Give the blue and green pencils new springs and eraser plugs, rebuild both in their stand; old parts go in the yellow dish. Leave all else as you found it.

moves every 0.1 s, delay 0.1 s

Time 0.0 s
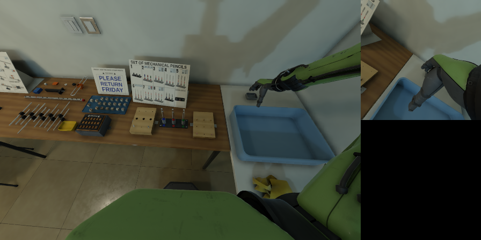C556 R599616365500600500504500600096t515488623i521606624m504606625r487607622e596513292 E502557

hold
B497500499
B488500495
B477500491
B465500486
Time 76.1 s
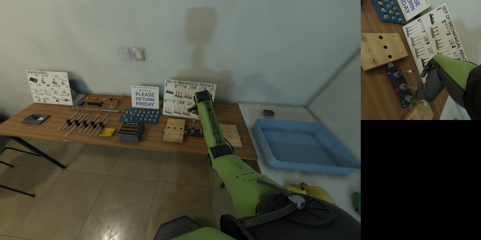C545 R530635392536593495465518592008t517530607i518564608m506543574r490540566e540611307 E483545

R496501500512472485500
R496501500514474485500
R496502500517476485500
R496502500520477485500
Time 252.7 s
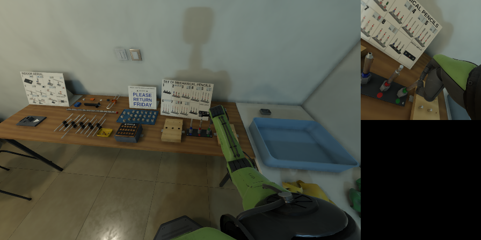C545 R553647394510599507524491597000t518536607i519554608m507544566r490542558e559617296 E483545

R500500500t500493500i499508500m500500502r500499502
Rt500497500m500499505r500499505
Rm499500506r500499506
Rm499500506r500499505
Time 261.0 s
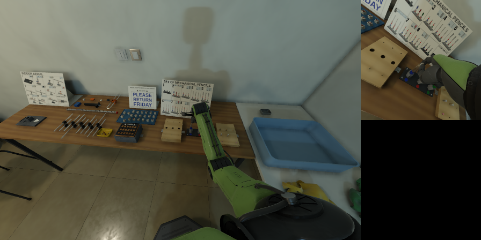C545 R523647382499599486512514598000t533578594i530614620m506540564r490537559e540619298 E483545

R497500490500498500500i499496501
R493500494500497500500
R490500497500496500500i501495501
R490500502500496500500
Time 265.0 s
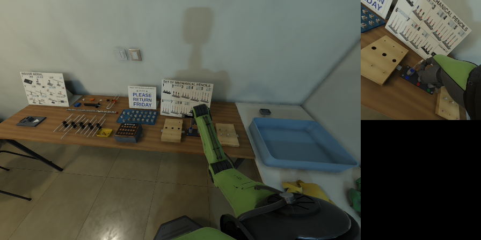C545 R522648380499599486511514598000t533578594i525607623m506540564r490537559e540621296 E483545

Ri502502499
R502499499500501500500i503505499
R505498499500502500500i503504499
R506497498500503500500i503505498
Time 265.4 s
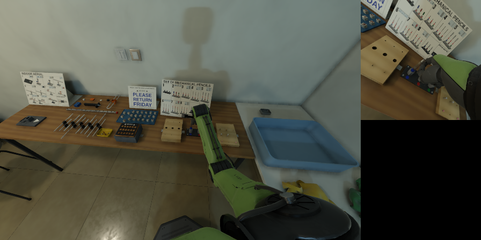C545 R522647380499599486511514598000t533578594i526605623m506540564r490537559e541621296 E483545

R506497497500503500500
R504498498
hold
hold
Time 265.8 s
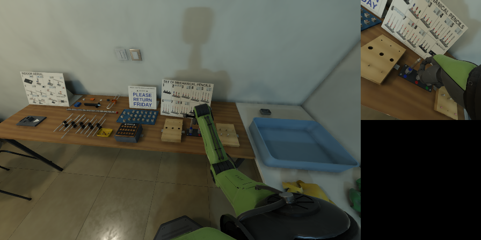C545 R525646379499599486515514598000t533578594i529610621m506540564r490537559e542621296 E483545

hold
R496502501500498500500
R493503501500497500500i499500501
R492503499500497500500
R493501497500497500500
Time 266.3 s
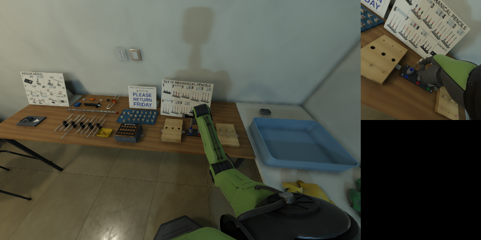C545 R523647379499599486512514598000t533578594i528611621m506540564r490537559e541621296 E483545

R493501497500497500500i501500500
R492500500500496500500i503501499
R490500503500496500500
R489500505500496500500i504500500
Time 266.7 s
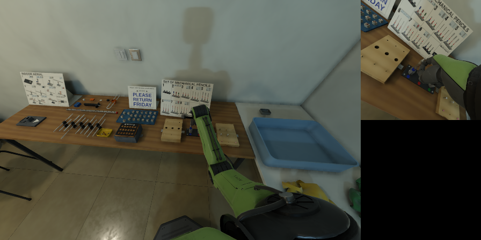C545 R521647379500599486508514599000t533578594i524611621m506540564r490537559e540621295 E483545

R489500507i507499500
R490501509i509500499
R492501510i511501499
R494502509500499500500i512504498
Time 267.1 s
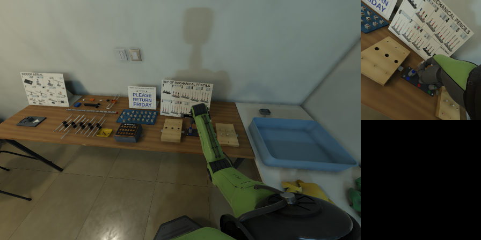C545 R520647382500599486507514599000t533578594i521603623m506540564r490537559e539620298 E483545

R495502507500500500500i513508497
R496502505499500500500i512509497
R496502504499500500500i511513495
R496502503i512512496
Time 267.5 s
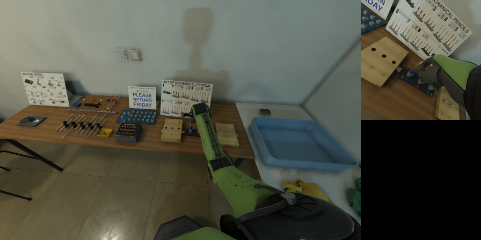C545 R522647383500599486510514599000t533578594i526599624m506540564r490537559e539619299 E483545

R497503502500500500500i511514495
R497502501i511515495
R497502500500500500500i510515494
R496502500i508515494
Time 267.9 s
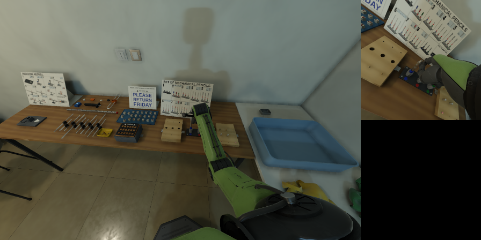C545 R523647382500599486511514598000t533578594i530603623m506540564r490537559e540620298 E483545

R496501500i508514494
R495501499499499500500i507514493
R495501499i507514493
R494500499i506513493
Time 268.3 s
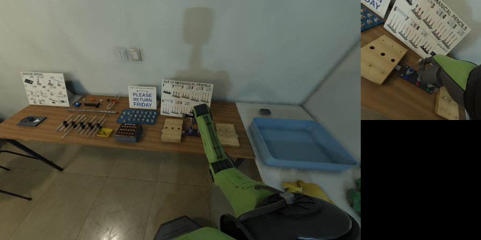C545 R523648381499599486512514598000t533578594i532612621m506540564r490537559e541620297 E483545

R494499499
hold
hold
Ri501498501
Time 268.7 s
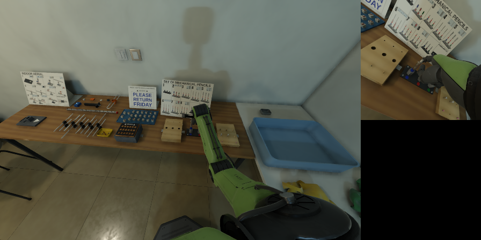C545 R523648380499599486512514598000t533578594i535624614m506540564r490537559e541620296 E483545

Ri501496502
Ri499491504
R499499499i499490505
R501499499500500500500i498490505
R504498499500502500500i498490505
